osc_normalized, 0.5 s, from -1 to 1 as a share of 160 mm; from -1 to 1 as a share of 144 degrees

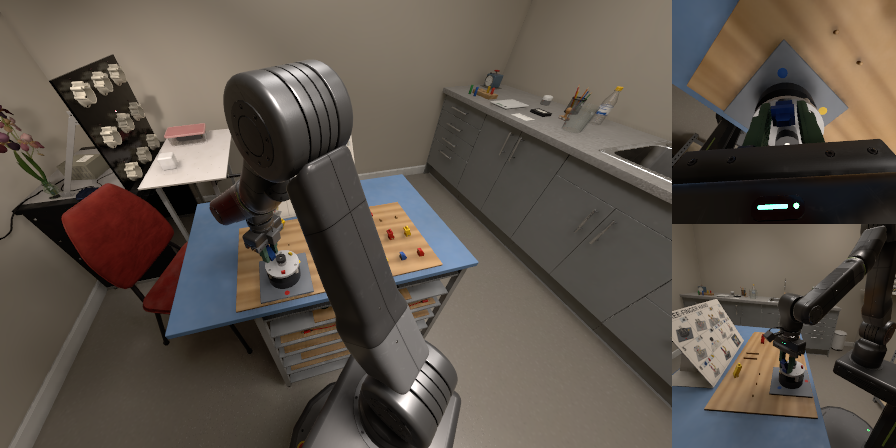R 206 467 102, 1 1 -100, 100 8 1, 30. Base. Head 31 43. Camera -99 46 675, 62 38 -68, 52 -85 0

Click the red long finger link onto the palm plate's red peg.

[0.159, -0.061, 0.429, 0.000, 0.001, 0.012, 0.24, 0.000, 0.000, 0.000, 0.000, 0.000]
